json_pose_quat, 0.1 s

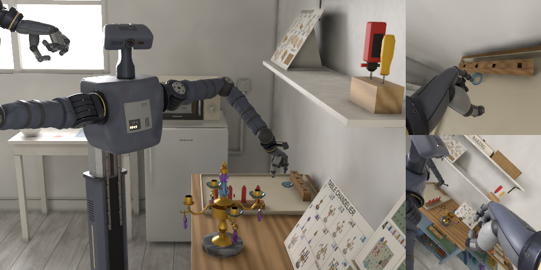R 219 -381 689, 17 30 -94, 47 81 34, 13, tips 18 27 107, 18 67 108, 6 43 74, -10 40 66, -22 39 60. L 340 653 101, -1 -1 -100, -8 -100 1, 47, tips 14 -4 124, 15 -89 126, 7 -44 74, -10 -40 66, -21 -39 60. Base. Camera 1444 -1076 829, -65 71 -26, 73 68 1
{"right": {"position": [0.219, -0.381, 0.689], "rotation": [0.043, 0.257, 0.951, 0.167], "gripper": 0.013, "thumb": [0.018, 0.027, 0.107], "index": [0.018, 0.067, 0.108], "middle": [0.006, 0.043, 0.074], "ring": [-0.010, 0.040, 0.066], "little": [-0.022, 0.039, 0.060]}, "left": {"position": [0.340, 0.653, 0.101], "rotation": [0.005, 0.999, -0.038, -0.006], "gripper": 0.047, "thumb": [0.014, -0.004, 0.124], "index": [0.015, -0.089, 0.126], "middle": [0.007, -0.044, 0.074], "ring": [-0.010, -0.040, 0.066], "little": [-0.021, -0.039, 0.060]}, "base": [0.000, 0.000, 0.000]}

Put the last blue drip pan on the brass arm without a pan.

{"right": {"position": [0.219, -0.380, 0.689], "thumb": [0.017, 0.027, 0.107], "little": [-0.021, 0.039, 0.060]}, "left": {"position": [0.338, 0.689, 0.088], "rotation": [0.005, 0.997, 0.082, -0.008], "gripper": 0.048, "thumb": [0.015, -0.004, 0.124]}}
